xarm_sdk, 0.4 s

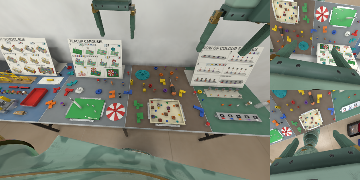R 435 -192 442, 0 0 -100, 0 -100 0, 110. L 496 153 435, 0 0 -100, 0 100 0, 110. Base. Camera 133 14 584, 59 11 -80, 19 -98 0
right.set_servo_cartesian([434.5, -191.9, 442.2, 180.0, 0.2, 0.1])
right.set_gripper_position(850)
left.set_servo_cartesian([495.7, 153.0, 435.3, 179.9, 0.0, -179.9])
left.set_gripper_position(850)
base.move(0.0, 0.0, 0.0)

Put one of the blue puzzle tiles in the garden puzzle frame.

right.set_servo_cartesian([434.2, -191.8, 442.7, 180.0, 0.2, 0.1])
left.set_servo_cartesian([495.5, 153.1, 435.6, 179.9, 0.0, -179.9])
base.move(4.6, 32.7, -9.0)
